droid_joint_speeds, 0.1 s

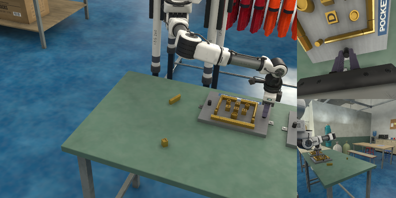R joints -20 97 -102 93 97 -78 20, 466 498 43, 0 0 -100, -100 -2 0, 15. Torso joints 668. Base. Camera 1741 478 927, -76 -31 -57, -39 92 1

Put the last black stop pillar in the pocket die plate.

[0.00, -0.02, -0.01, 0.00, -0.02, 0.01, 0.00, 1.00, 0.000, 0.000, 0.000, 0.00]
